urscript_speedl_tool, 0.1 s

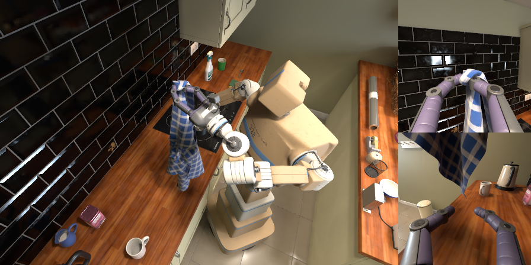R -80 1107 656, -9 14 -99, -100 0 9, 35, tips 0 -26 146, 0 26 146. L -51 410 511, -68 -22 69, 71 0 70, 0, tips 0 6 147, 0 -8 148. Camera 2165, 2 77 64, 100 -3 0

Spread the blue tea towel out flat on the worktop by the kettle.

speedl(in_tool([0.005, 0.010, 0.085, 0.00, 0.00, 0.00]), a=5) # right
rq_move(184) # right
set_thumb([0.000, 0.000, 0.000]) # right
set_index([0.000, 0.000, 0.000]) # right
speedl(in_tool([0.000, 0.000, 0.000, 0.00, 0.00, 0.00]), a=5) # left
rq_move(255) # left
set_thumb([0.000, 0.000, 0.000]) # left
set_index([0.000, 0.000, 0.000]) # left
